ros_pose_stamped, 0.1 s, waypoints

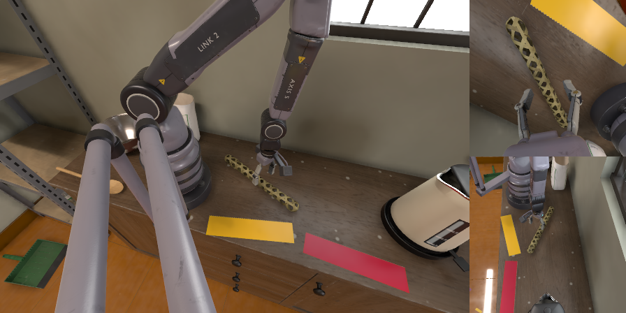R 240 -125 82, -1 0 -100, -97 -25 1, 55. Camera 12 -427 566, 27 62 -73, 92 -40 0
pose: {position: {x: 0.2397, y: -0.1251, z: 0.0819}, orientation: {x: 0.791, y: -0.612, z: -0.003, w: 0.002}}
gripper: {position: 0.0554}

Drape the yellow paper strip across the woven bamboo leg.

pose: {position: {x: 0.2330, y: -0.1657, z: 0.0819}, orientation: {x: 0.740, y: -0.672, z: 0.002, w: 0.000}}
gripper: {position: 0.0461}
